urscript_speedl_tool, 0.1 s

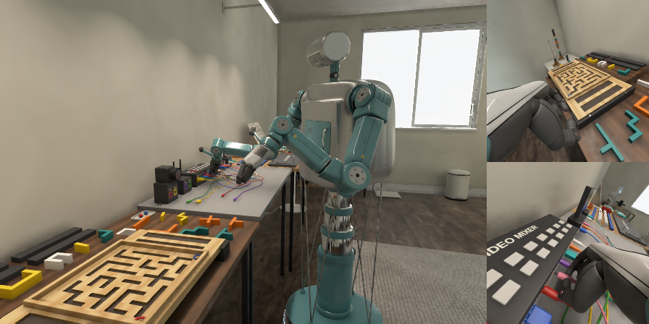R -187 400 1807, -32 94 5, 27 5 96, 0, tips 16 35 106, 19 56 108, 6 45 62. L -8 246 985, -40 91 16, 37 0 93, 10, tips 17 -29 106, 17 -65 108, 7 -44 74. Base. Camera 436, 0 18 98, 100 0 0

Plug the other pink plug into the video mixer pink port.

speedl(in_tool([0.024, 0.002, 0.009, 0.02, 0.11, -0.05]), a=5) # right
rq_move(255) # right
set_thumb([0.000, 0.000, 0.000]) # right
set_index([0.000, 0.000, 0.000]) # right
set_middle([0.000, 0.000, 0.000]) # right
speedl(in_tool([0.000, 0.000, 0.000, 0.00, 0.00, 0.00]), a=5) # left
rq_move(230) # left
set_thumb([0.000, 0.000, 0.000]) # left
set_index([0.000, 0.000, 0.000]) # left
set_middle([0.000, 0.000, 0.000]) # left
set_base([0.000, 0.000, 0.00])
